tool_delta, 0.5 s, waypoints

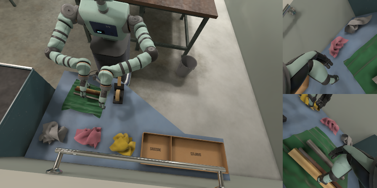R -285 837 399, 0 100 3, -22 3 -97, 64, tips 12 1 104, 18 78 105, 3 78 106. L -148 770 294, -1 100 -6, 12 6 99, 31, tips 12 -17 104, 18 -61 105, 3 -61 105. Base. Camera 875, 10 90 43, 99 -11 0

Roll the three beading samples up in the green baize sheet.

R500497523500500500511t500494500i500506500m500506500 L500500500501500500501t500499500i500501500m500501500 B500500500
